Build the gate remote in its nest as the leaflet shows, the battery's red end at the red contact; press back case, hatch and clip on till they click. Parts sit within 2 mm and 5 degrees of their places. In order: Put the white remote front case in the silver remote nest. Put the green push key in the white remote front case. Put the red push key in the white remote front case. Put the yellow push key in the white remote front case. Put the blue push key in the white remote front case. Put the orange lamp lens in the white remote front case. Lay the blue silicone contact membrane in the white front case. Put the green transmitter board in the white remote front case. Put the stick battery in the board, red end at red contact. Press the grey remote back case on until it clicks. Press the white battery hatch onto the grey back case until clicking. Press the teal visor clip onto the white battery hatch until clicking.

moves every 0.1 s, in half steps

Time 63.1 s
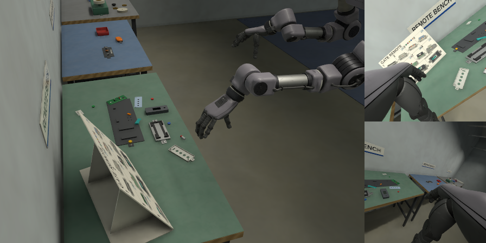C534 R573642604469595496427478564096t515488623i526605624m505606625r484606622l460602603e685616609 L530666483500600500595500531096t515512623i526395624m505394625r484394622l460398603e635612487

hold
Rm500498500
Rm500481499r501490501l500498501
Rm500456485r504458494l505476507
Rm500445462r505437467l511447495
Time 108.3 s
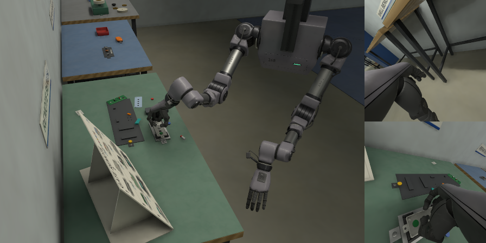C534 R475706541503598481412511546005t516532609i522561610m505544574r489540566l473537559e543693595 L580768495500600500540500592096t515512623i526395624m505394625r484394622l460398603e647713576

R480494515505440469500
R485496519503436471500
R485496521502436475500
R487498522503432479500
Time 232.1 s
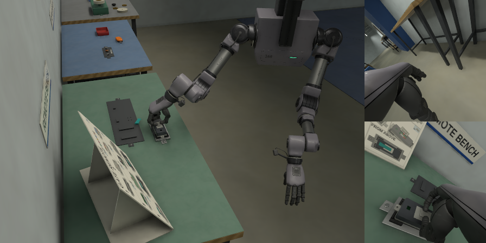C534 R475709547497600499401497484003t514532607i522556609m505545563r488543556l472540551e524702619 L619768502500600500511500599096t515512623i526395624m505394625r484394622l460398603e659713601

hold
hold
hold
hold
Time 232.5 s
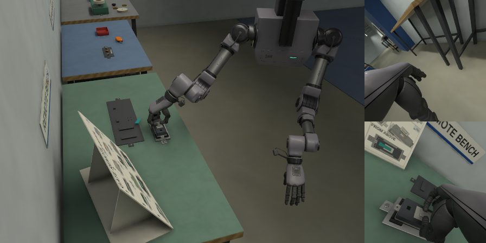C534 R475709547497600499401497484003t514532607i522556609m505545563r488543556l472540551e524702619 L619768502500600500511500599096t515512623i526395624m505394625r484394622l460398603e659713601

hold
hold
hold
hold
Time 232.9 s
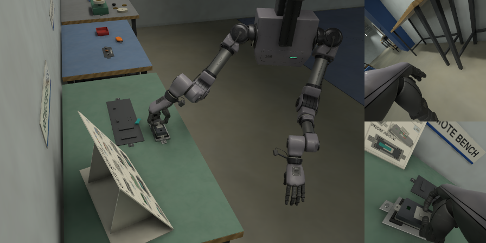C534 R475709547497600499401497484003t514532607i522556609m505545563r488543556l472540551e524702619 L619768502500600500511500599096t515512623i526395624m505394625r484394622l460398603e659713601

hold
hold
hold
hold
hold
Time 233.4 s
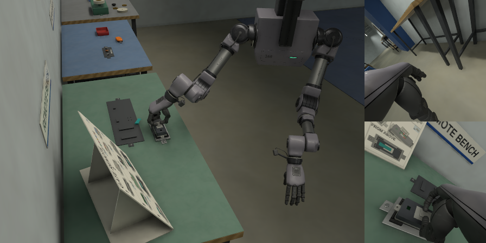C534 R475709547497600499401497484003t514532607i522556609m505545563r488543556l472540551e524702619 L619768502500600500511500599096t515512623i526395624m505394625r484394622l460398603e659713601

hold
hold
hold
hold
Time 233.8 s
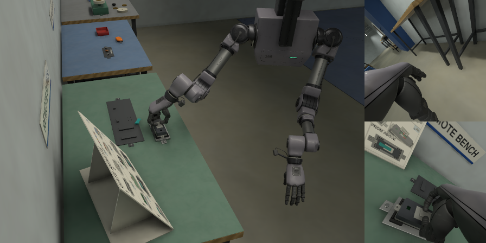C534 R475709547497600499401497484003t514532607i522556609m505545563r488543556l472540551e524702619 L619768502500600500511500599096t515512623i526395624m505394625r484394622l460398603e659713601

hold
R505530505t504517493
R505520505t501508497i499492496
R503512504t500500501i500499500
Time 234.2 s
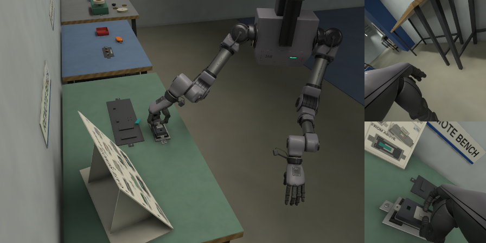C534 R475708547498600499401498484003t514532607i522556609m505545563r488543556l472540551e524702619 L619768503500600500511500599096t515512623i526395624m505394625r484394622l460398603e659713601

R502502502t500499500i500501500
R500492502502498500500t500499500
Rt500498500i500501500
R500494500t500497500i500504500m500500502r500499502l500499501
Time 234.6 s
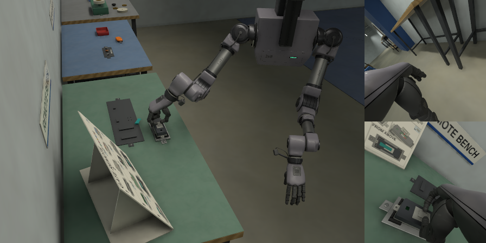C534 R475707547498600500401498484005t514531607i522557609m505545563r488543556l472540551e523701618 L620768503500600500511500599096t515512623i526395624m505394625r484394622l460398603e659713601

R500490498t501494501i501509500m500499505r500499505l500499504
R500482500t501494501i501509500m500498507r500499505l500499504
R500476500t501496501m500499507r500499506l500499505
R496474501498502500500t500499501i500503501m500500506r500499505l500499504
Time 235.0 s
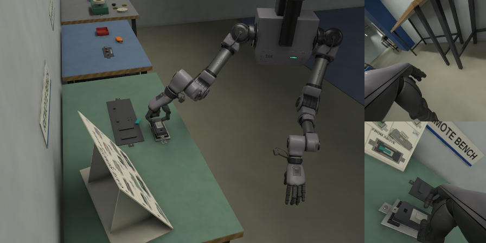C534 R475703547498600500401498484015t515525608i523566609m505543571r489541563l473539557e523700616 L620768503500600500511500599096t515512623i526395624m505394625r484394622l460398603e659713601

R483476509495508505500r500499504l500499503
R465482520489516510500t500501500l500499502
R443490534484526513500
R426500541482534511500r500500501
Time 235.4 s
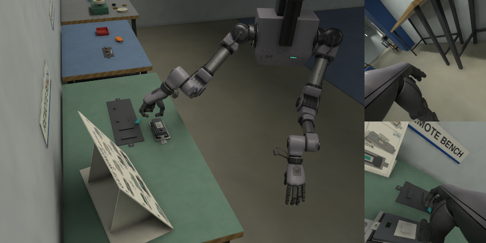C534 R465700552490599492400490499015t515526608i523567610m505543574r489540565l473537559e518698621 L620768503500600500511500599096t515512623i526395624m505394625r484394622l460398603e659713601

R419512540492536501500
R427522534504532487500
R441528524511528480500
R458530515513522482500
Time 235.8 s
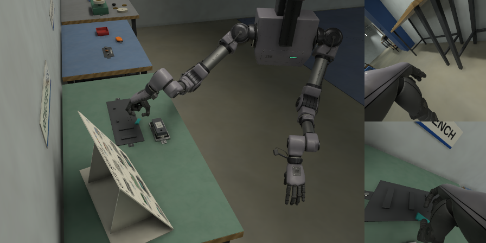C534 R451705558498600496402499522014t515526608i523567610m505543574r489540566l473537559e512692622 L620768503500600500511500599096t515512623i526395624m505394625r484394622l460398603e659713601

R475530510510514488500
R487528508507508493500
R495516505
hold
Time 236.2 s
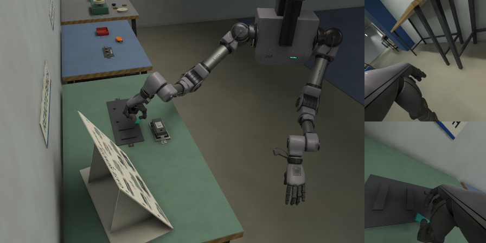C534 R448709560503600500404503527014t515526608i523567610m505543574r489540566l473537559e512690618 L620768503500600500511500599096t515512623i526395624m505394625r484394622l460398603e659713601

R500500498
hold
R500504500
R500516500
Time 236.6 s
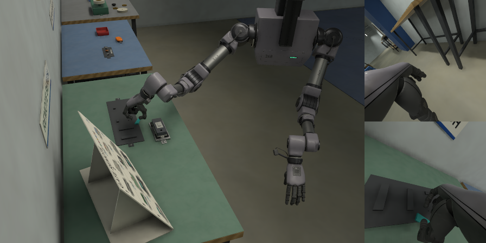C534 R448710560503600500404503527014t515526608i523567610m505543574r489540566l473537559e513690618 L620768503500600500511500599096t515512623i526395624m505394625r484394622l460398603e659713601

R500526500500500502500
R502526500
R502520500
R500514500
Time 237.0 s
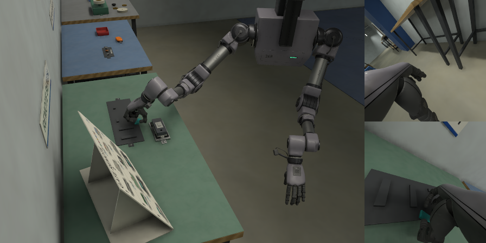C534 R449715560502600501404502527014t515526608i523567610m505543574r489540566l473537559e514692619 L620768503500600500511500599096t515512623i526395624m505394625r484394622l460398603e659713601

R498508500
hold
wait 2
Rt501503500i500496500
Rt500504500i499495500
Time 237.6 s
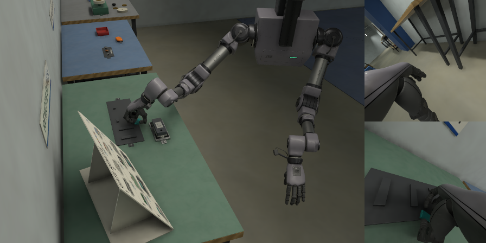C534 R448715560502600501404502527013t515526608i523566610m505543574r489540566l473537559e514692619 L620768503500600500511500599096t515512623i526395624m505394625r484394622l460398603e659713601

Rt500504500i499495499
Ri500495499
Rt500502500i499495500
Rt500502500
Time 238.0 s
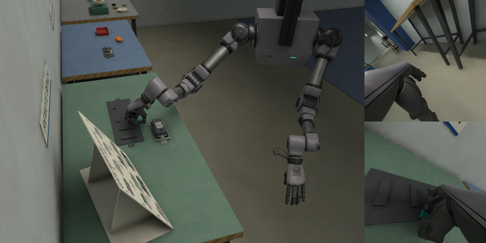C534 R448715560502600501404502527006t515531608i522560609m505543574r489540566l473537559e514692619 L620768503500600500511500599096t515512623i526395624m505394625r484394622l460398603e659713601

Rt500503500i499495500
Rt500500499i500499499
Rt501503498i500497497m500500498r500500498l500500498
Ri500497497m500500497r500500497
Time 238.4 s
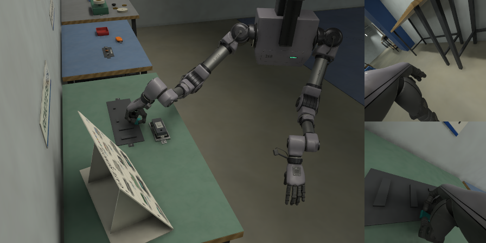C534 R448715560502600501404502527005t515531608i522558609m505543573r489540566l473537559e514692619 L620768503500600500511500599096t515512623i526395624m505394625r484394622l460398603e659713601

R500498500t501505498i500495498m500500497l500500497
R500490500t501506498m500500497r500500497
R500484500m500500497r500500497l500500498
R500480498m500500497l500500498
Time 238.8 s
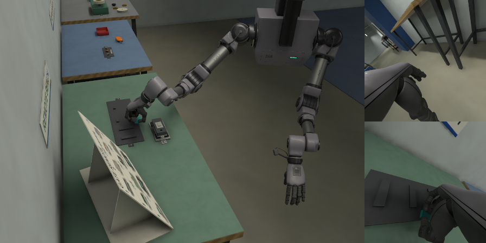C534 R448714560502600501404502527005t515531608i522558610m505543569r489540562l473537556e513692619 L620768503500600500511500599096t515512623i526395624m505394625r484394622l460398603e659713601

R500480498m500500497r500500497l500500498
R500480500
R500484502m500500497r500501497l500501498
R500490500
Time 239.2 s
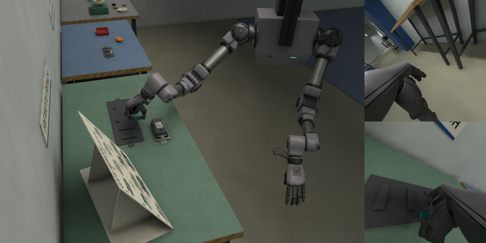C534 R448709560502600500404502527005t515531608i522558610m505544566r488541559l473538554e513690618 L620768503500600500511500599096t515512623i526395624m505394625r484394622l460398603e659713601

hold
Rm500501498r500501498l500501499
hold
R504494499498498502500
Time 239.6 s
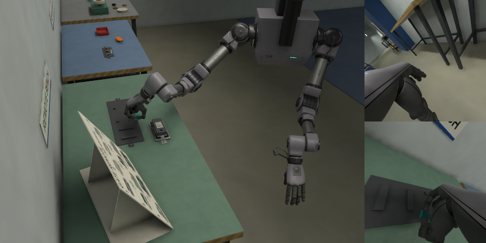C534 R448709560502600501404502527005t515531608i522558610m505544563r488542556l473539552e513690618 L620768503500600500511500599096t515512623i526395624m505394625r484394622l460398603e659713601

R511480494495496507500m500501499r500501499l500501499
R520468487490492514500
R533464480486486525500
R552466469483482531500
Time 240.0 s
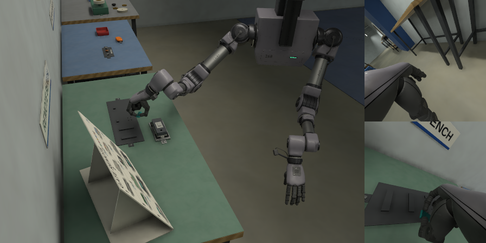C534 R452703557491599493402493521006t515531608i522558610m505545562r488543555l472540551e513693621 L619768503500600500511500599096t515512623i526395624m505394625r484394622l460398603e659713601

R571472454485478535500
R580482444500476524500
R579496438519476505500
R563506441531478489500
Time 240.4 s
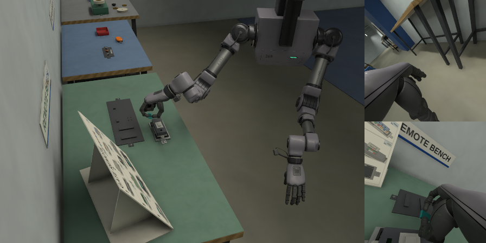C534 R467699546477597491403477504006t515531608i522558610m505545562r488543555l472540551e525701615 L620768503500600500511500599096t515512623i526395624m505394625r484394622l460398603e659713601

R545512454535482480500
R532516470531486479500
R525520478525488482500
R517522483518490487500
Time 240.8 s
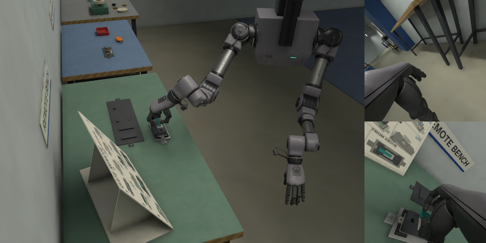C534 R476702539491599511401492489006t515531608i522558610m505545562r488543555l472540551e533696602 L619768503500600500511500599096t515512623i526395624m505394625r484394622l460398603e659713601

R514520488511494492500
R509516492506498497500
hold
hold
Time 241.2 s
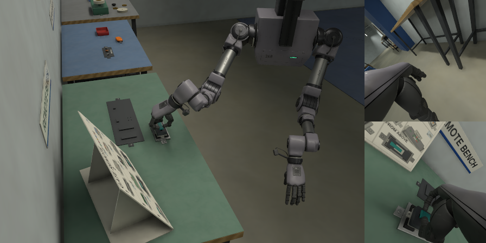C534 R478705537494598517401496486006t515531608i522558610m505545562r488543555l472540551e535695599 L620768503500600500511500599096t515512623i526395624m505394625r484394622l460398603e659713601

hold
hold
R500502502498500500500
R500506502
R500508500
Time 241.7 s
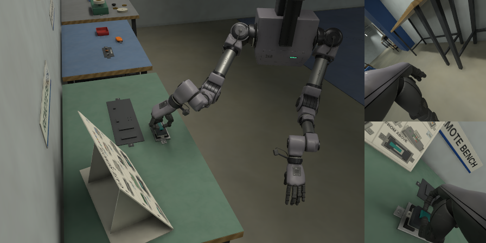C534 R478706537494599516401496486006t515531608i522558610m505545562r488543555l472540551e535696600 L620768503500600500511500599096t515512623i526395624m505394625r484394622l460398603e659713601

R500506500
R500506500
hold
hold
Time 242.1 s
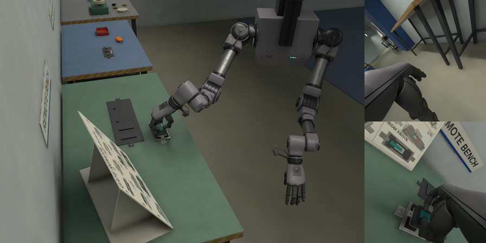C534 R478707537494599516401496486006t515531608i522558610m505545562r488543555l472540551e535696600 L620768503500600500511500599096t515512623i526395624m505394625r484394622l460398603e659713601

hold
Rt501509497i499490495m500499501r500500502
R500502500t503515494i499486491m500499502l500500501
R500506500t503517492i499484489m500500501r500500501
R500510502t503518492i499483489l500501500
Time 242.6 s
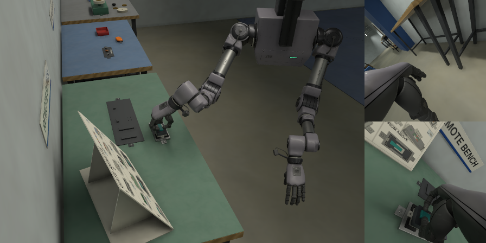C534 R478707537493599516401496486005t515531608i522558610m505545564r488543557l472540552e535696600 L620768503500600500511500599096t515512623i526395624m505394625r484394622l460398603e659713601

R502514502m500500499r500500499l500500499
R503518504m500500499
R503522504
R503526504
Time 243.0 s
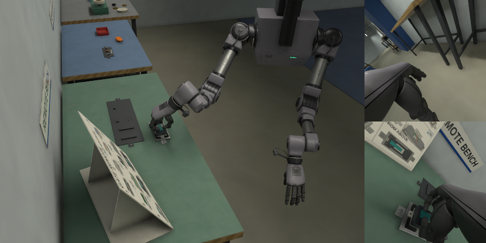C534 R478708537493599515401495486006t514531608i522558609m505545563r488543556l472540551e535697601 L619768503500600500511500599096t515512623i526395624m505394625r484394622l460398603e659713601

R505530505
R505532505
hold
hold
R505522505t503514496i499488494
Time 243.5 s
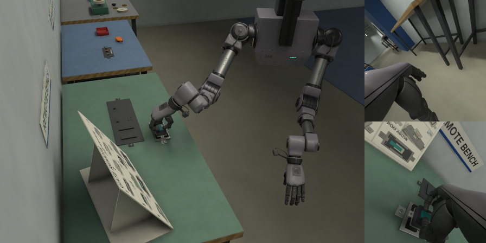C534 R478708537493599515401495486006t514530607i522557608m505545563r488543556l472540551e535697601 L619768503500600500511500599096t515512623i526395624m505394625r484394622l460398603e659713601

R505512503t501505499i500496498
R503504504t500499500i500499500
R502496502i500501500
Rt500498500
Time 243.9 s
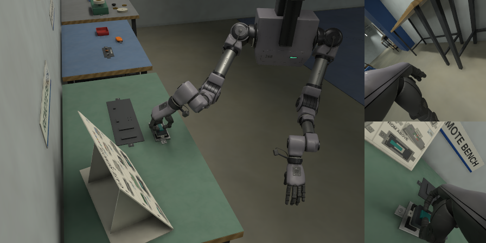C534 R478707537494599516401496486007t514529607i522558609m505545563r488543556l472540551e535697600 L620768503500600500511500599096t515512623i526395624m505394625r484394622l460398603e659713601

R500496500t500498500i500502500
R500490500t500496500i500503500
R500480500t500497500i500505500m500499503r500499502l500499502
R500474500t501499501i501505501m500499507r500498506l500499504
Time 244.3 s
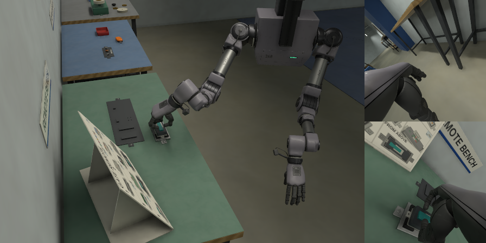C534 R478705538494599516401496486012t514526607i522562609m505544564r488542557l472539552e535696600 L620768503500600500511500599096t515512623i526395624m505394625r484394622l460398603e659713601

R500470500t501501501m500498507r500497507l500499504
R503462504496500503500i500502500m500500506r500498506l500499505
R508454509491500508500t501501501i500501500m500500505r500499504l500499504
R515440520484500513500i500501500r500500503l500499504
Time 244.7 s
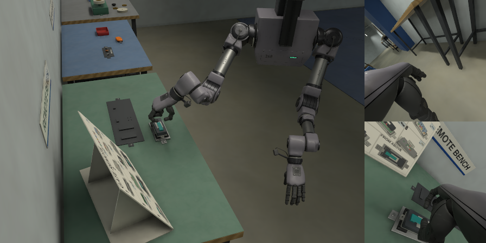C534 R479696538490599511401491486012t515527608i523565609m505543573r489540565l473538558e535695599 L620768503500600500511500599096t515512623i526395624m505394625r484394622l460398603e659713601

R526428532479500518500
R538428548471500523500m500500501
R549440563468500526500
R554460568470500525500
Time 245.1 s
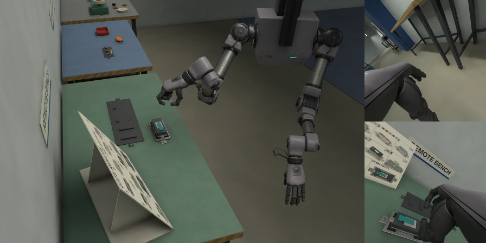C534 R487681549472596490405471490012t515527609i523565609m505543574r489540566l473538559e534702607 L620768503500600500511500599096t515512623i526395624m505394625r484394622l460398603e659713601

R553478564473500523500
R545492551477500518500
R538500544478500516500
R526504534484500513500
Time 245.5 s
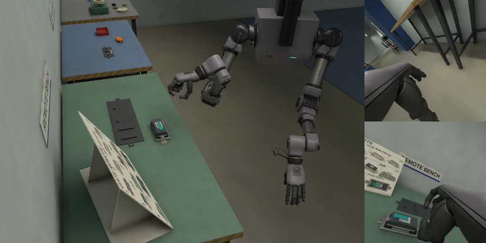C534 R495679559460588474410458496012t515527609i523565609m505543574r489540566l473538559e539712619 L620768503500600500511500599096t515512623i526395624m505394625r484394622l460398603e659713601

R518504523491500508500
hold
R502500502498500500500
hold
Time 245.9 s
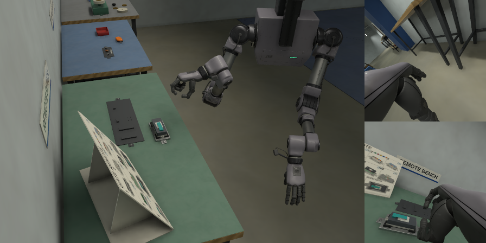C534 R497679561458586471411455497012t515527609i523565609m505543574r489540566l473538559e541715623 L620768503500600500511500599096t515512623i526395624m505394625r484394622l460398603e659713601

hold
hold
hold
hold
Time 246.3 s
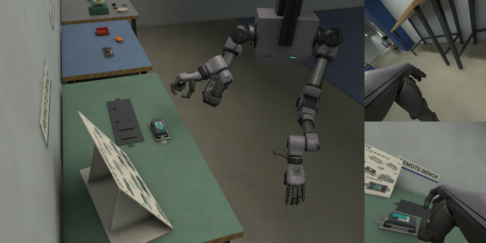C534 R497679561458586471411455497012t515527609i523565609m505543574r489540566l473538559e541715623 L620768503500600500511500599096t515512623i526395624m505394625r484394622l460398603e659713601

hold
hold
hold
hold
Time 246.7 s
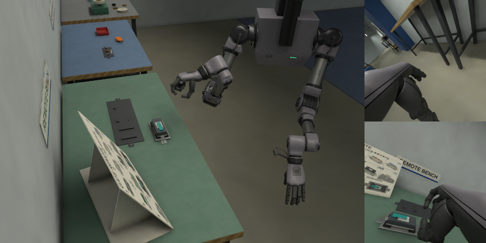C534 R497679561458586471411455497012t515527609i523565609m505543574r489540566l473538559e541715623 L620768503500600500511500599096t515512623i526395624m505394625r484394622l460398603e659713601

done
